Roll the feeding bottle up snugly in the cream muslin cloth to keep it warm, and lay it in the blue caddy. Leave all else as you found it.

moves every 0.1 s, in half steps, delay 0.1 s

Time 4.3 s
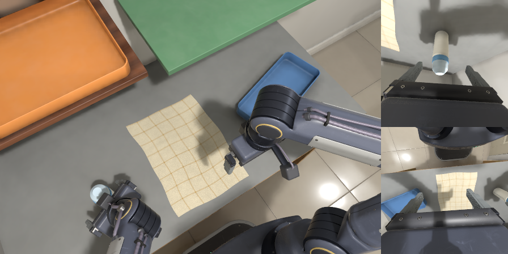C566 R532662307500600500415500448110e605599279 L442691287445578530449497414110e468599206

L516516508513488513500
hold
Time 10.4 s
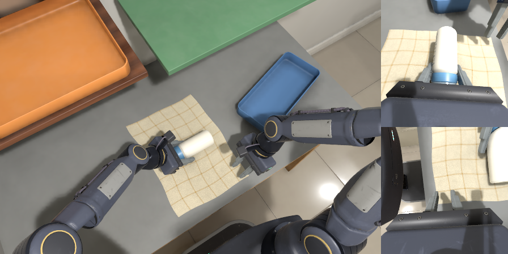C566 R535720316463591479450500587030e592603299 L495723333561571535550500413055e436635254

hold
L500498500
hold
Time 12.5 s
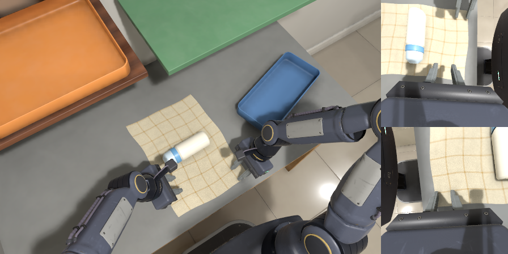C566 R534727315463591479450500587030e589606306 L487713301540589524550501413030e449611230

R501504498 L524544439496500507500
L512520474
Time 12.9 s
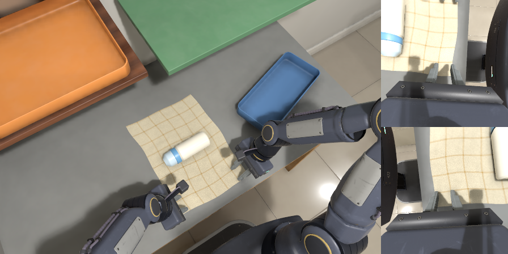C566 R534727315463591479450500587030e589606306 L491720290536591521550500413030e452608229

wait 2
L499516502
R501502498 L498530506
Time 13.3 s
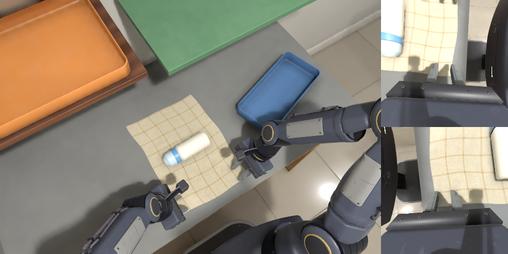C566 R534727315463591479450500587030e589606306 L491720290536591521550500413030e452608229

L499528504
L500518500
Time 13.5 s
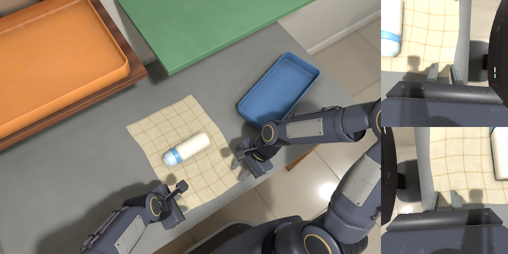C566 R534727315463591479450500587030e589606306 L491724291536591521550500413030e451610233

L499510497
R500502500500500500490 L500508500500500500491
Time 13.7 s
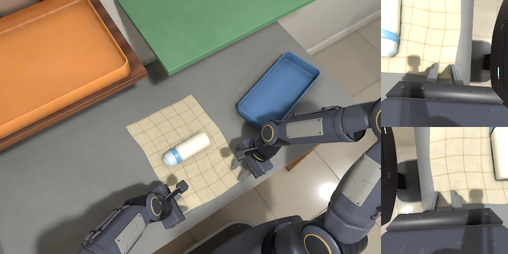C566 R534727315463591479450500587030e589606306 L491726291536591521550500413030e450611235

L499504502
R499502502500500500490 L499502502500500500482
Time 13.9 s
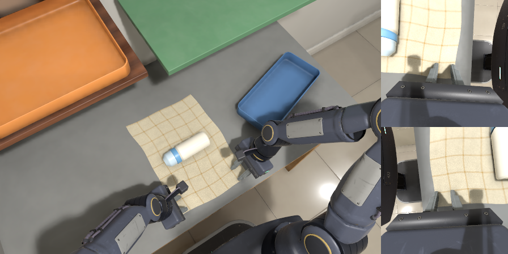C566 R534727315463591479450500587030e589606306 L491727291537591521550500413030e449611236

R497502505 L499502504
R497502505500500500490 L496502507500500500491
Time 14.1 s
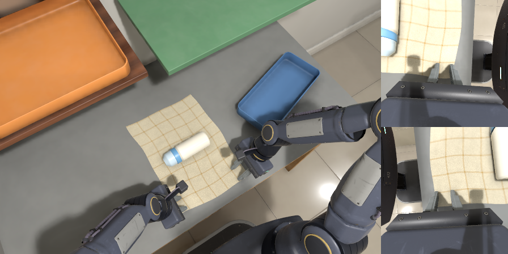C566 R534727316463591479450500587026e589606306 L490727292537591521550500413017e449612236

R497502505500500500490 L496502507500500500494
R497502505500500500492 L497502505
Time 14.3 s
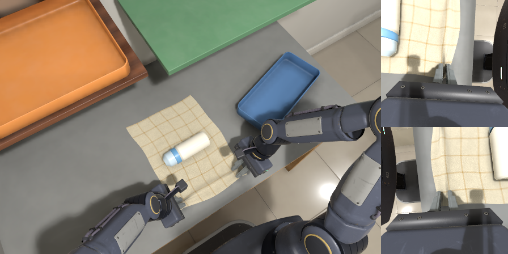C566 R534727316463590478450500587016e589606306 L490727292537591521550500413007e449612236

R498502503503500499495 L499502502502500501495
L499502502
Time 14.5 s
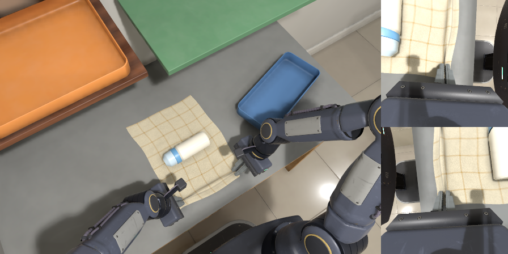C566 R533727317463590478450501587006e589607307 L490727293537591520550499413003e449612236

hold
R502502501500500500500
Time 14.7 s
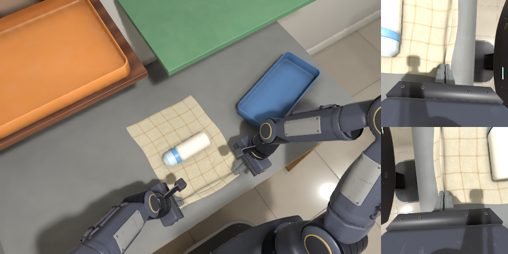C566 R533727317463591479450500587003e589607307 L490727293537591521550500413001e449612236

hold
hold
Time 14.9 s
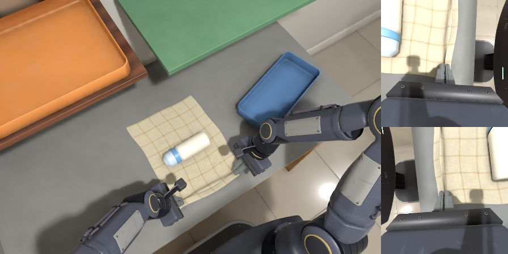C566 R533727317463591479450500587002e589607307 L490727293537591521550500413001e449612236

R492480516495500504500 L492478516502500494500e481508485
R481456533488502507500 L481456533502500487500
